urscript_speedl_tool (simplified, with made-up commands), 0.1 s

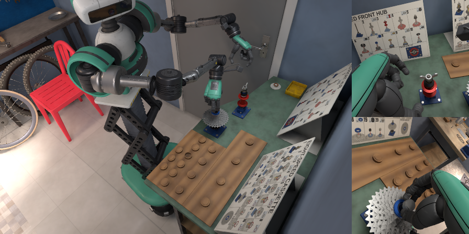R 109 826 791, 0 100 -3, -26 -3 -97, 16, tips 15 31 124, 24 60 124, 6 63 125, -10 43 56, -22 42 51. L 243 724 978, -19 90 -38, -89 1 46, 40, tips 15 -9 117, 15 -85 118, 6 -43 75, -9 -40 66, -21 -39 60. Base. Camera 995, -8 74 67, 99 10 0

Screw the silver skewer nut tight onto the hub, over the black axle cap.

right: speedl(in_tool([0.000, 0.000, 0.000, 0.01, 0.04, -1.31]), a=5)
right: rq_move(209)
right: set_thumb([0.001, -0.010, 0.002])
right: set_index([0.000, 0.000, 0.000])
right: set_middle([0.000, 0.000, 0.000])
right: set_ring([0.000, 0.000, 0.000])
right: set_little([0.000, 0.000, 0.000])
left: speedl(in_tool([0.000, 0.000, 0.000, 0.00, 0.00, 0.00]), a=5)
left: rq_move(148)
left: set_thumb([0.000, 0.000, 0.000])
left: set_index([0.000, 0.000, 0.000])
left: set_middle([0.000, 0.000, 0.000])
left: set_ring([0.000, 0.000, 0.000])
left: set_little([0.000, 0.000, 0.000])
set_base([0.000, 0.000, 0.00])
